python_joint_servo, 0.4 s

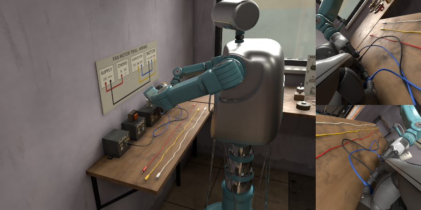R joints 55 48 -62 70 108 -65 -92, 497 -281 33, 14 5 -99, -6 100 4, 0, tips 19 36 107, 18 56 109, 7 45 62. L joints 66 -3 -82 49 95 -46 -61, 497 -121 32, 11 -10 -99, 8 99 -10, 0, tips 20 -37 106, 18 -57 109, 7 -45 63. Torso joints 374. Base. Camera -125 1178 699, 41 -83 -38, -90 -43 -5
right.servo_j([0.955, 0.843, -1.091, 1.213, 1.884, -1.133, -1.608])
right.gripper.move(0.000)
right.move_thumb(0.019, 0.036, 0.107)
right.move_index(0.018, 0.056, 0.109)
right.move_middle(0.007, 0.045, 0.062)
left.servo_j([1.158, -0.046, -1.428, 0.848, 1.666, -0.803, -1.060])
left.gripper.move(0.000)
left.move_thumb(0.020, -0.037, 0.106)
left.move_index(0.018, -0.057, 0.109)
left.move_middle(0.007, -0.045, 0.063)
torso.move(0.374)
base.move(0.000, 0.000, 0.000)

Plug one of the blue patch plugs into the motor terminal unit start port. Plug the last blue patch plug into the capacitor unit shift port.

right.servo_j([0.967, 0.901, -1.081, 1.307, 1.889, -1.158, -1.511])
right.gripper.move(0.004)
right.move_thumb(0.019, 0.032, 0.107)
right.move_index(0.018, 0.061, 0.109)
right.move_middle(0.007, 0.045, 0.063)
left.servo_j([1.205, 0.087, -1.483, 1.125, 1.557, -0.768, -0.791])
left.gripper.move(0.004)
left.move_thumb(0.020, -0.033, 0.106)
left.move_index(0.018, -0.061, 0.108)
